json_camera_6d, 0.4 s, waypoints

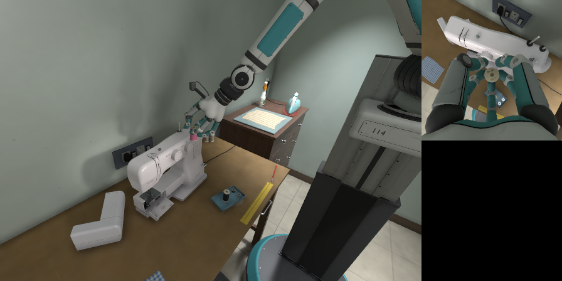R -65 -49 696, -65 58 48, 70 22 68, 36, tips 0 -25 147, 23 -8 147, 11 16 148, -21 28 147, -18 -6 148. Camera 676, 7 -86 -50
{"arm": {"position": [-0.065, -0.049, 0.696], "rotation": [-0.289, -0.781, 0.554, 0.702, 0.221, 0.677], "gripper": 0.036, "thumb": [0.000, -0.025, 0.147], "index": [0.023, -0.008, 0.147], "middle": [0.011, 0.016, 0.148], "ring": [-0.021, 0.028, 0.147], "little": [-0.018, -0.006, 0.148]}}

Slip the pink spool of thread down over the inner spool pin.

{"arm": {"position": [-0.138, -0.141, 0.808], "rotation": [-0.150, -0.797, 0.585, 0.769, 0.278, 0.576], "gripper": 0.021, "thumb": [0.000, -0.025, 0.147], "index": [0.023, -0.007, 0.147], "middle": [0.003, 0.010, 0.144], "ring": [-0.020, 0.028, 0.147], "little": [-0.010, -0.001, 0.144]}}
